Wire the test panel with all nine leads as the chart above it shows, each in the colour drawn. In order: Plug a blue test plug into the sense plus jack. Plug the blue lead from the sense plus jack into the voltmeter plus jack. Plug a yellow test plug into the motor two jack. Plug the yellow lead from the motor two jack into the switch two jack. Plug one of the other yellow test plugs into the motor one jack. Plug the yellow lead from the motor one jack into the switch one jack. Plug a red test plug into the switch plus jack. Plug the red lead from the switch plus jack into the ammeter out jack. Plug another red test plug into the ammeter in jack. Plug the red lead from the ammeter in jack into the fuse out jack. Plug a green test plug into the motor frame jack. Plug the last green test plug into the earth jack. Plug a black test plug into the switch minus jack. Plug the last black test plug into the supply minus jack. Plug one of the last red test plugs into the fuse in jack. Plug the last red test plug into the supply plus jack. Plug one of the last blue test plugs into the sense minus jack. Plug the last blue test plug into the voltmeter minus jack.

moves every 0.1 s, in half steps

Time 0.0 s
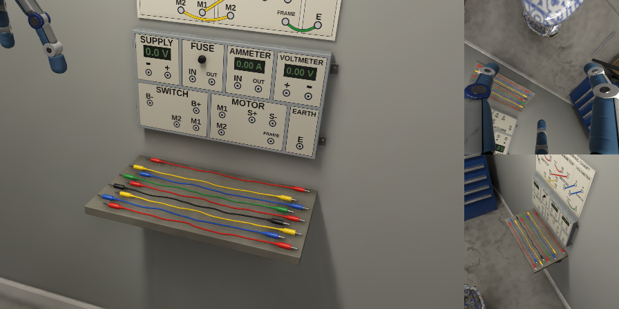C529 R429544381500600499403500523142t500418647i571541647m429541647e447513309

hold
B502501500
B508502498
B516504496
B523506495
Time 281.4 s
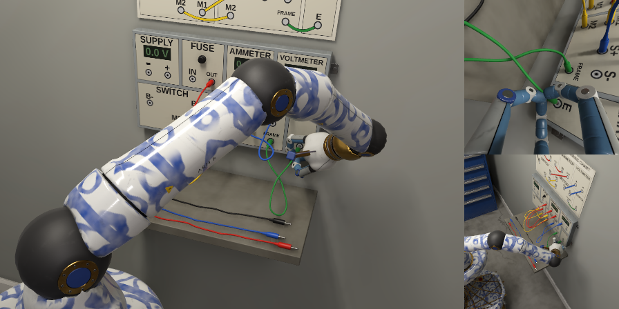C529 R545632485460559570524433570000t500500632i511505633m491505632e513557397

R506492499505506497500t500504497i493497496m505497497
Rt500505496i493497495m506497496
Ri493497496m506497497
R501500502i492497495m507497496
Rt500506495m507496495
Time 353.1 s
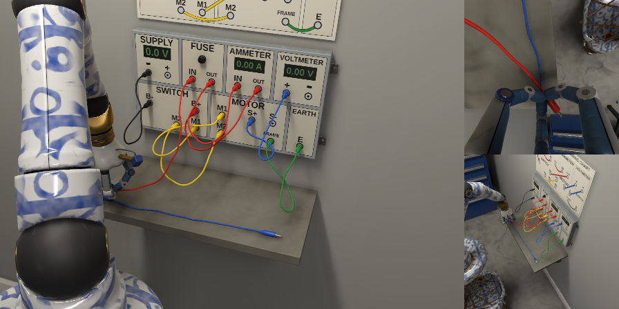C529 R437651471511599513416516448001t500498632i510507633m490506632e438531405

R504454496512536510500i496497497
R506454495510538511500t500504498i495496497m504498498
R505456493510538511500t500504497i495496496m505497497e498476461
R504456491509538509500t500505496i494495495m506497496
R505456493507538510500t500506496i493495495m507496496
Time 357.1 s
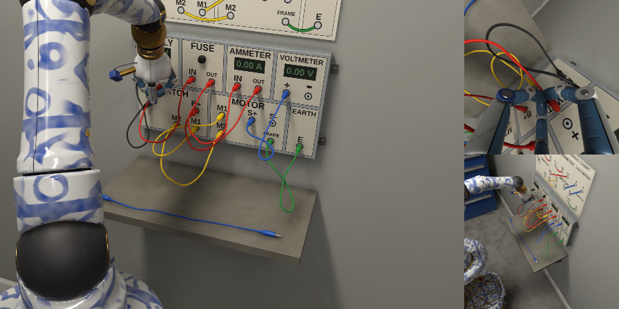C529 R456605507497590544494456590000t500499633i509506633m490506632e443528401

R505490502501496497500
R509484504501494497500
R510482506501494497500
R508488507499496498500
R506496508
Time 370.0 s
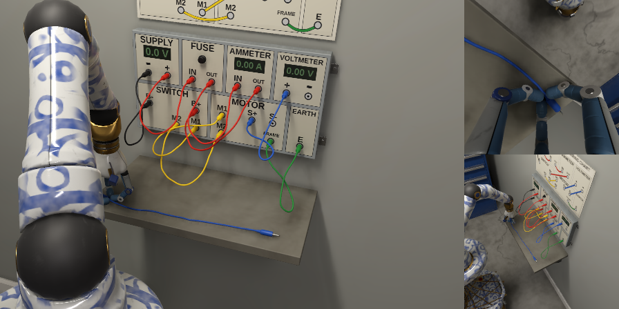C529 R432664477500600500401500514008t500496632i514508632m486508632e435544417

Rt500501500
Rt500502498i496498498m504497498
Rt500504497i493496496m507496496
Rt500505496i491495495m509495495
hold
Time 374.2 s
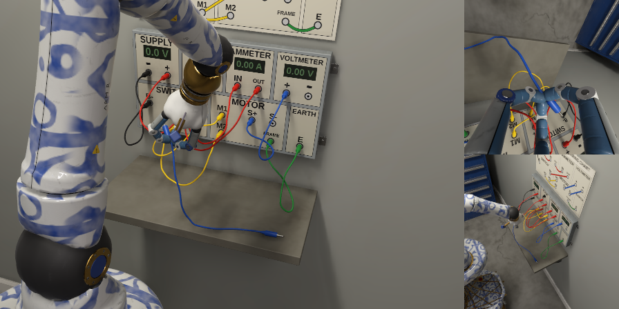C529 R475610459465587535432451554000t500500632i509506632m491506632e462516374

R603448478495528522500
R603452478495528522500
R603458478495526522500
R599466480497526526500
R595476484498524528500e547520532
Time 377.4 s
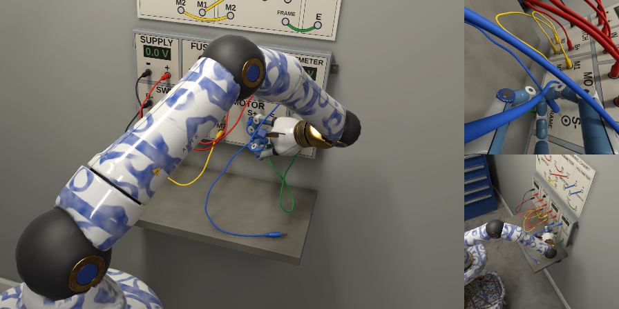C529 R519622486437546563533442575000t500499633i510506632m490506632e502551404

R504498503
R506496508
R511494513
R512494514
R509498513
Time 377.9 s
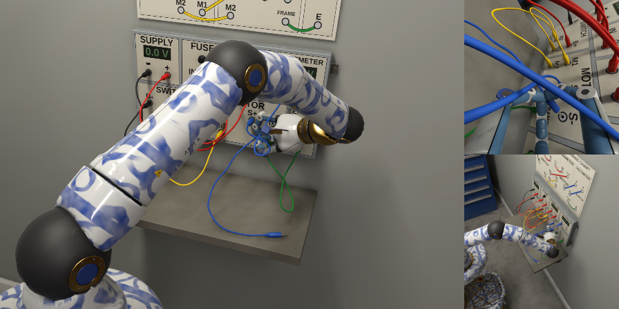C529 R521621489437546563532442575000t500499633i510506632m490506632e503553405

R505500511501502502500
hold
hold
hold
hold
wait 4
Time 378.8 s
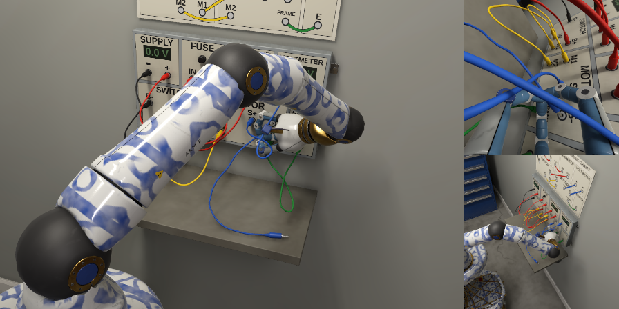C529 R522621490437545563534442574000t500499633i510506632m490506632e504555406

R500500504
R501500506500498500500
R501502506
R501502506
R502500508
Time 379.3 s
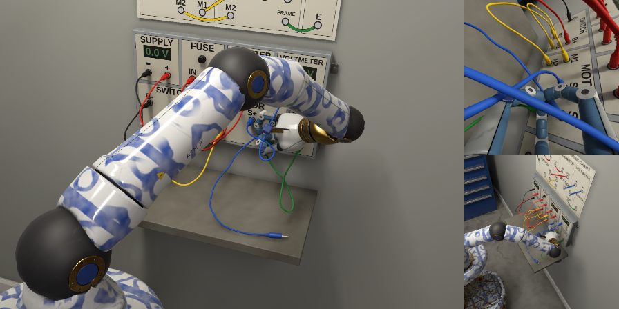C529 R522622491437545563533442575000t500499633i510506632m490506632e504556406

R502502508
R502502508
R501502506
R501500506
R500498500
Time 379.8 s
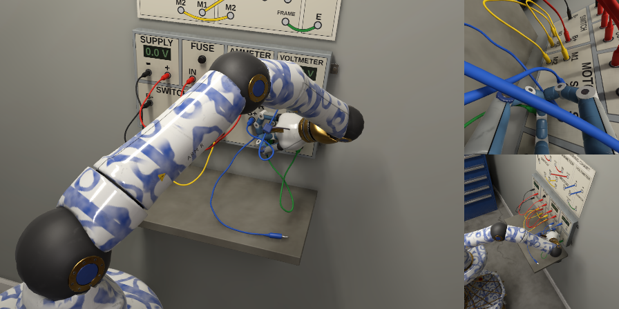C529 R522622493436545563533442575000t500499633i510506632m490506632e504558407

hold
R501498497
hold
hold
hold
R504498498502504499500
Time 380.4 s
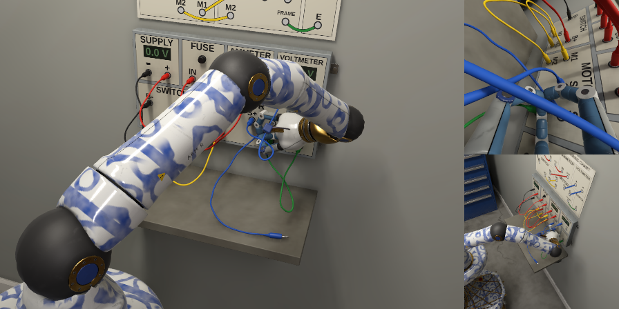C529 R522622492437545563533442575000t500499633i510506632m490506632e504557407

R504494496504508498500
R508490494505512497500
R513490494507514496500
R514492493508516498500
R515492495508514498500m504497497
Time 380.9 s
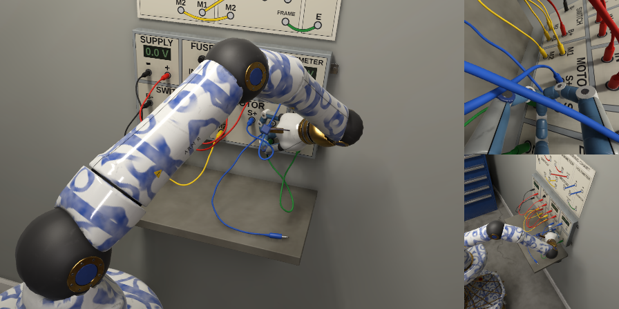C529 R525620491445543572539438568001t500499633i511505632m490506633e503552404

R510494497505510497500t500505497i494498497m505497497
R507496501504508498500t500506496i492497496m506497496
Ri491497495m507496496
R503498501t500507495i491497494m507496495
Rt500508494i490496493m508495494
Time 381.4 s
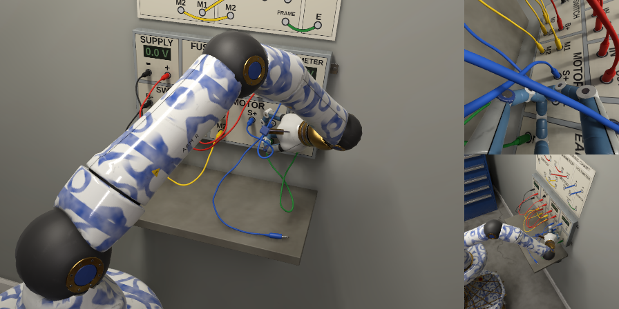C529 R526619490449541576543435563001t500499633i512505633m491505632e503549402

hold
Ri490496494
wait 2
R500500500
R498500496
R492502488498496501500
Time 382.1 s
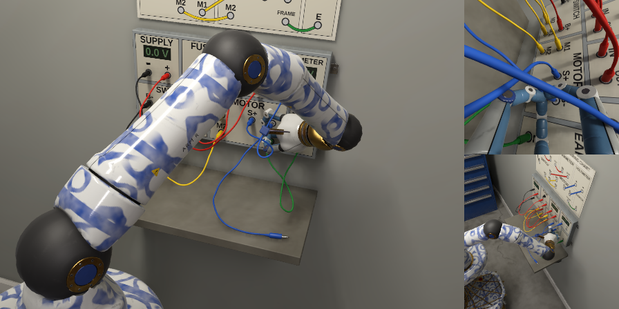C529 R526619490449541576543435563000t500499633i512505633m491506632e502549402

R485506483496492500500t500507495i491496494m507496495
R479510484492486502500t500506496i492497495m506496496
R472512489490480503500t500504497i495498497m503498498
R475512495490480503500
R480508496492484502500
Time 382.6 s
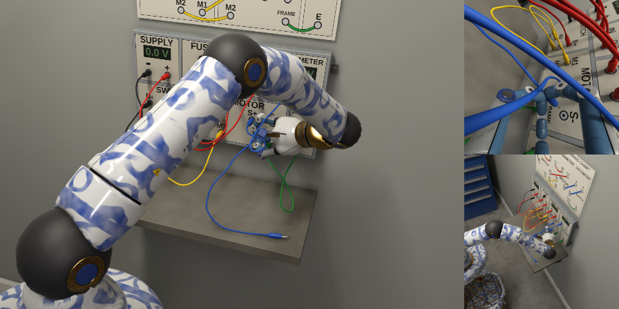C529 R520622486439545565534441573001t500499633i512506633m490506633e502550403

R490504498494490501500
hold
hold
R498500501
hold
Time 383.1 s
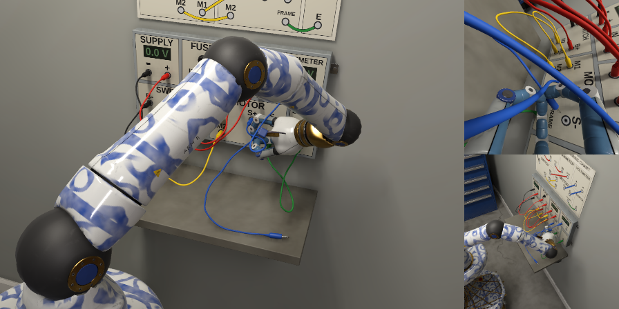C529 R519622486437546562532443575001t500499633i512506633m490506633e503552404

R503498501502500499500
R509494500504498498500
R515492504505496497500
R519490506506496495500
R517492507504498496500
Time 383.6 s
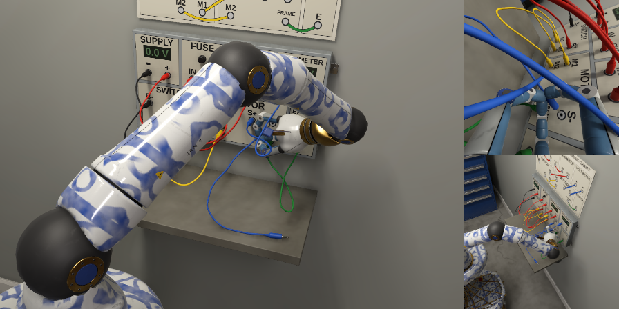C529 R522621487437546562529439574001t500499633i512506633m490506633e504554404

R510496506
R505500506502500499500
hold
hold
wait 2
R501500502
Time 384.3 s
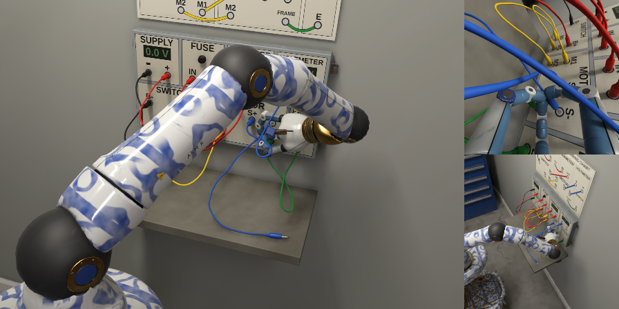C529 R523620488437545563528438573001t500499633i512506633m490506633e505555404

R503500505
R502502508498500501500
R502502508
R501502506
R501502506
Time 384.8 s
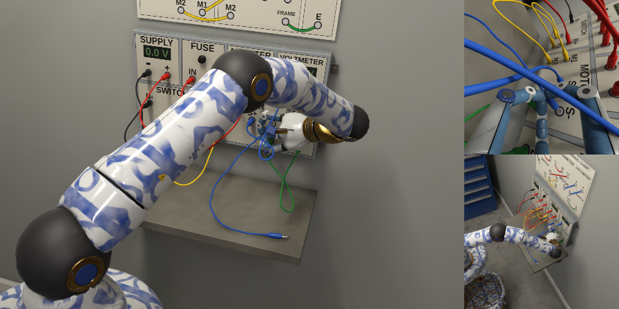C529 R524621490437546562528439574001t500499633i512506633m490506633e505557405

R501502506
R502502508
R502500508
R500500500
R501498497m504497497
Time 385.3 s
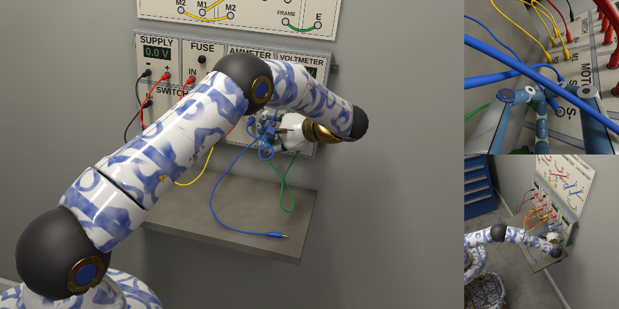C529 R524622491437546562528439574001t500499633i512506633m490506633e506558406

hold
hold
hold
hold
R502496499502504499500t500504497
R504496498504508498500
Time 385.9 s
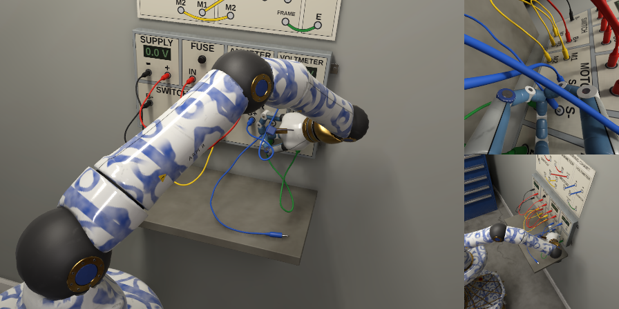C529 R524621491437546563529438573001t500499634i512506633m490506633e505557406

R505494497508512498500
R508494498508514498500t500505496i493497496m505497497
R510494497508516498500i494498496
R509494496508514498500t500504497i494498497m504498498
R506496499505512497500i493498496m505497497
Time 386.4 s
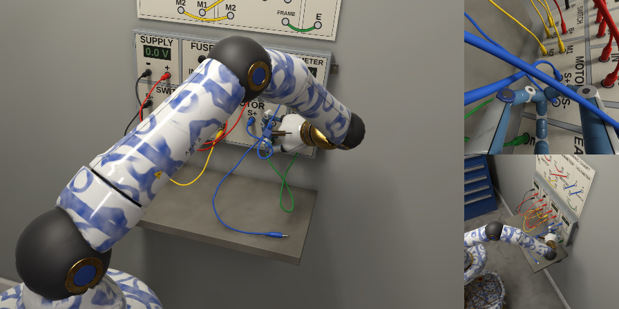C529 R527620490447541574537432564001t500499633i512506633m490506633e504551402

R505498502504508498500t500505496i492497496m506497496
Rt500506496i492497495m506496496
Rt500507495i491496494m507496495
Ri490496493m508495494
Rt500507494
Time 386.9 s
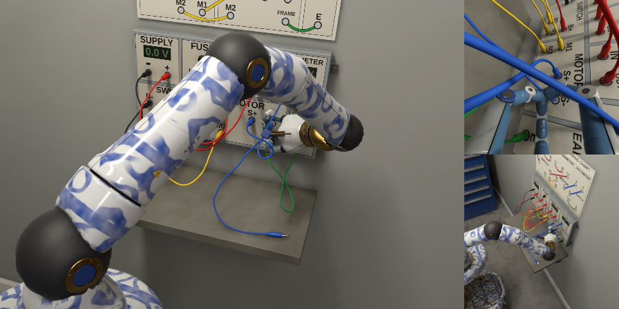C529 R527619490449541576538431562000t500499633i512505633m491506632e504550401

Rt500507495i491496494m507496495
R503498510t500505496i494498496m504497497
R504496513t500505497
R505496515
R504498513
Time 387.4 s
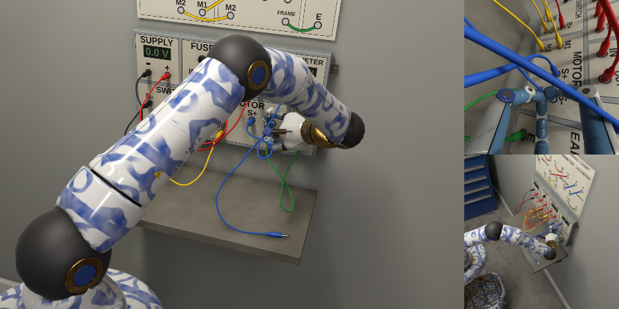C529 R528619492449541576538432562001t500499633i512505633m491506632e504551402

R503498510
R504498512
hold
hold
R501500511
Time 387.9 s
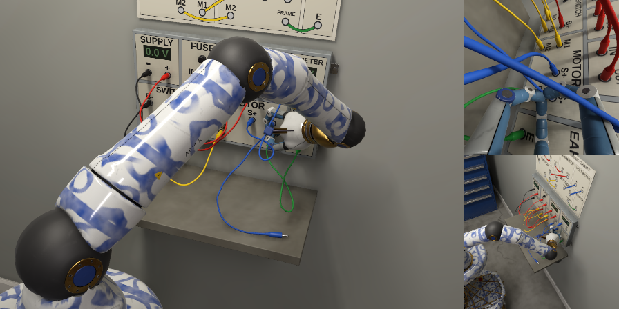C529 R528618492449541576538432562001t500498634i512505632m491505632e504551402

hold
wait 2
R501500511
hold
R502500513
hold
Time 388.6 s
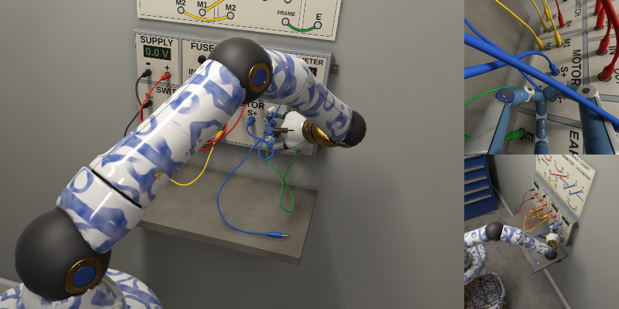C529 R529618493449541576538431562001t500498634i512504632m491505632e504552402

Rt500506496
R500500509
hold
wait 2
R502500508
R503500510
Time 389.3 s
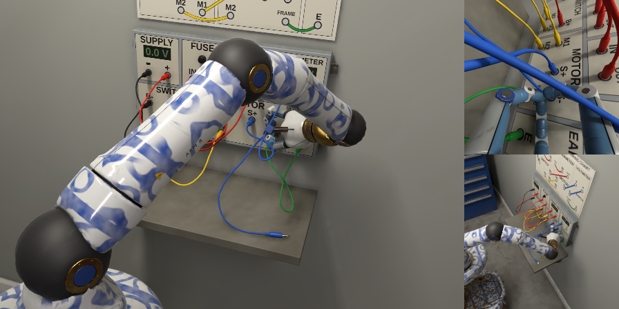C529 R529618493449541576538432562001t500498634i512504632m491505632e504552402

R503500510
R503500510
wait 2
Rt500505497i495500498m503499498
R502500508t500496498i499502499m499501499
R502498504t500487500i503505500m495504500
R504498496t500485499i504506501m493505500
R510496484t500486500i505507502m494504501
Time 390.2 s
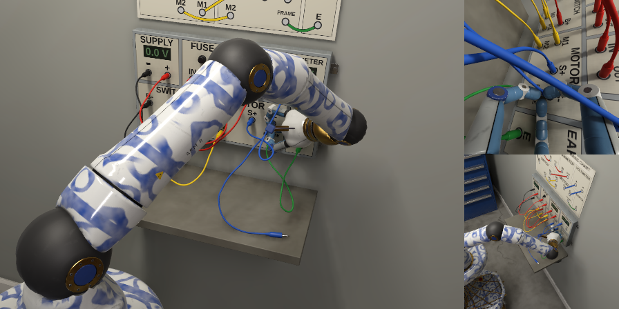C529 R530618494449541576538431562013t500486633i514506631m487508632e505552402

R518496473t500494499
R528496462i501501501
R538498450t500501500
R540500436499500498500
R540500422496500497500
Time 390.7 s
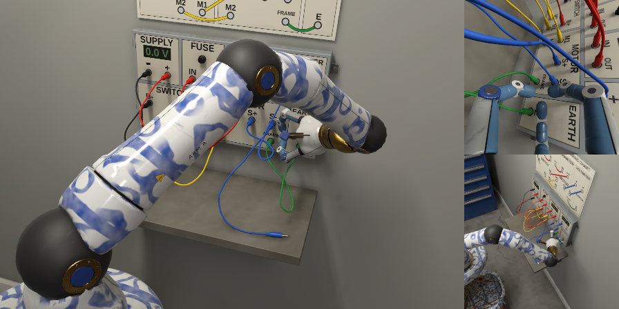C529 R537617482450541576538432562022t500481633i517510633m484510633e508551397

R532502411492498493500
R520504405487498491500
R508506404482498487500
R500508406478498482500
R493510414471496478500
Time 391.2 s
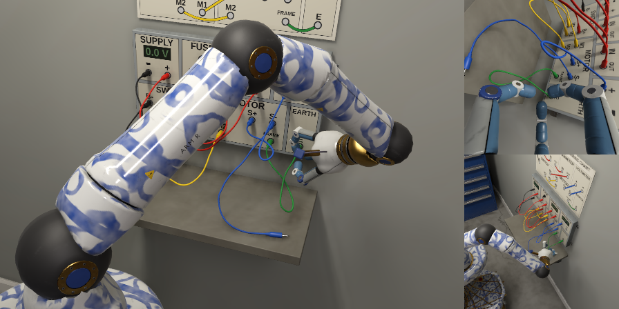C529 R542619458454555570531436570022t500481633i516509633m484510633e505542389

R488514421468496476500e450454494
R485520434467496474500
R484526445467494474500
R487534460467492474500
R490540471467492474500
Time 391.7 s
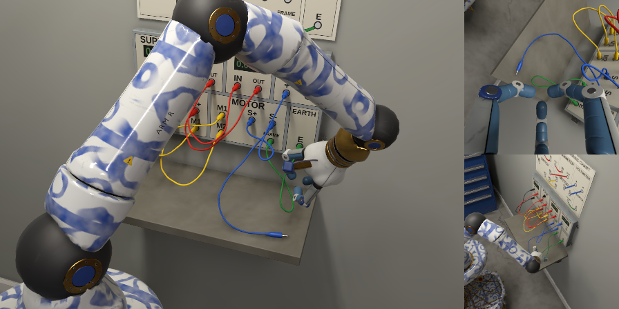C529 R539625441467580550515452586022t500481633i516509633m484510633e493532388

R490544480467492474500
R490546485467492474500
R490550494470492475500
R492554506472492476500
R493560521476492478500
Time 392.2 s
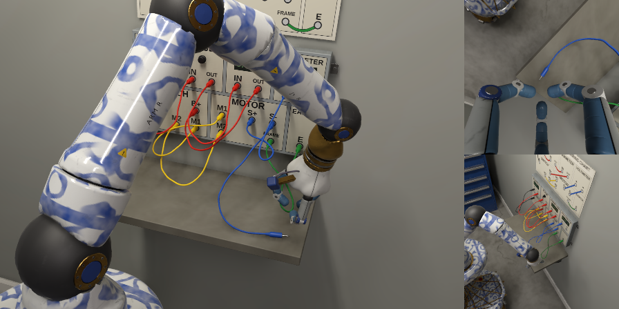C529 R537638437484595525501475597022t500481633i516509633m484510633e486531394

R492562533479492481500
R495558540484492486500
R495548540488494490500
R497534530492496493500
R498522519496498496500
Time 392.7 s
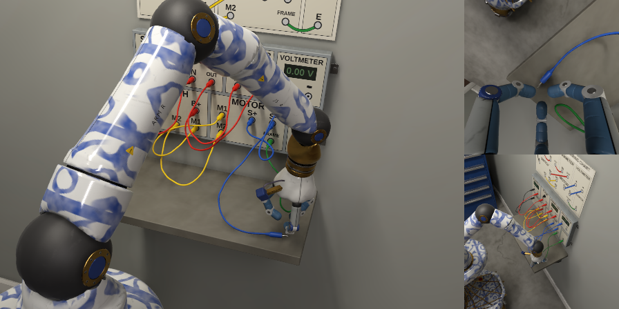C529 R537652446493599511492488599022t500481633i516509633m484510633e484539406

R500512509
hold
hold
hold
hold
R492504502
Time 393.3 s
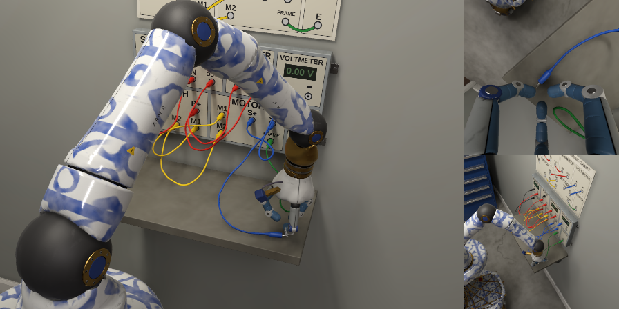C529 R537653447494599511492489599022t500481633i516509633m484510633e484541408

R482510504500502500500
R470518506500504500500e481502512
R463524507500506500500
R467528510
R475530508500504500500
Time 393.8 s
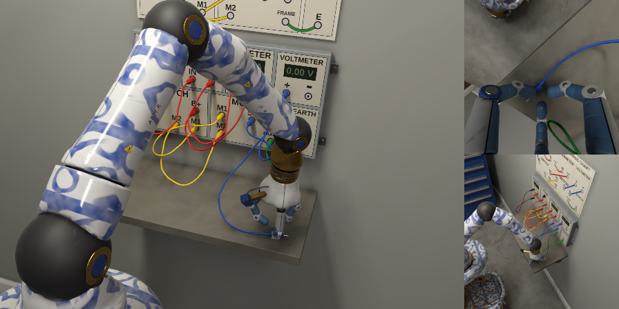C529 R530658449495599511495489599022t500481633i516509633m484510633e481541410

R487528504
R494522501
R498514501
R500508500
hold
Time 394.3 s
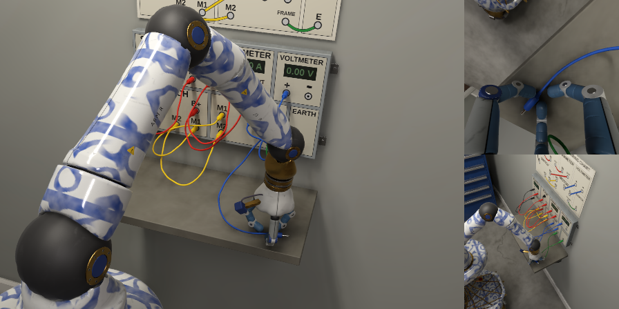C529 R528663449495599511496489599022t500481632i516509633m484510633e481543412

hold
Rt500499501
Rt500503501i496498500m503498500
Rt500504501i495497500m504497500
R501502502m504497500
Rt500504500i495497499m504497500
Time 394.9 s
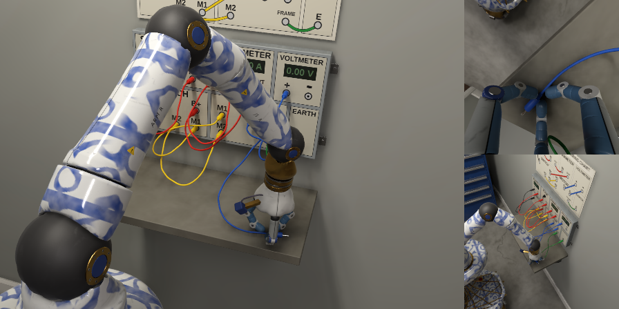C529 R528663449495599511496489599014t500485632i513507633m486508633e481543412

Rt500499500i495497499m500500499
Ri495497499m500500499
Ri495497499
Ri496497500
Ri496498500
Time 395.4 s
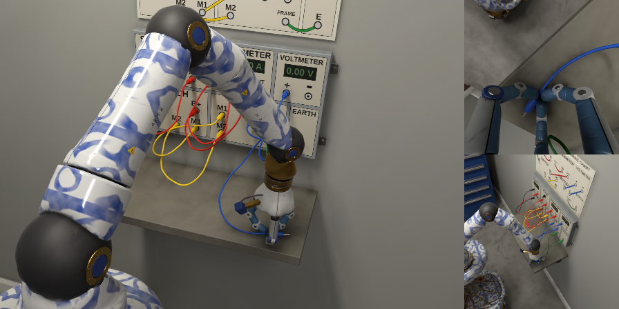C529 R528663449495599511496489599009t500485632i506503632m487508632e481543412

Ri496498500
Ri495498500
Ri499499499
Rt500502500i497498497m504498498
Rt500505498i495496494m507496496
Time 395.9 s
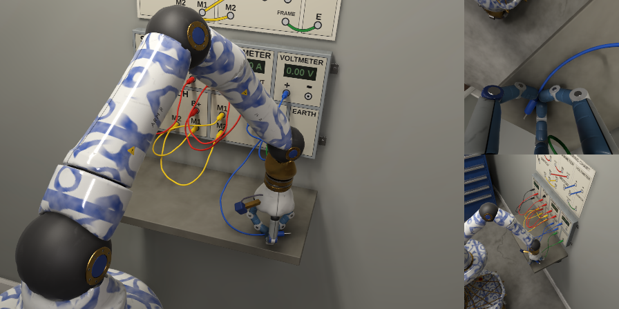C529 R528663449495599511496489599006t500485632i503502633m487508632e481543412

Rt500506497i493496493m508495495
hold
Ri493495494
Rt500505498m505497497
hold
